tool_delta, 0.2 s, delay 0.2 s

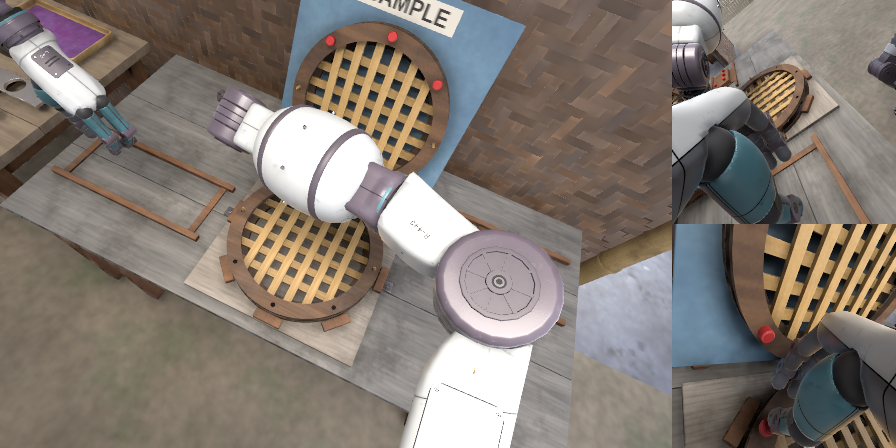R -8 645 480, -1 100 1, 89 0 45, 22, tips 22 39 153, 34 81 154, 9 81 154. L -364 527 434, 3 100 1, -89 2 45, 42, tips 21 -26 153, 29 -89 154, 6 -89 155. Base. Camera 729, 12 87 47, 99 -13 0

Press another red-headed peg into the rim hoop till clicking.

R482515467499499500509t500494501i500500500m500501500 L499501501500500500501t500500500i500501500m500500500 B500500500
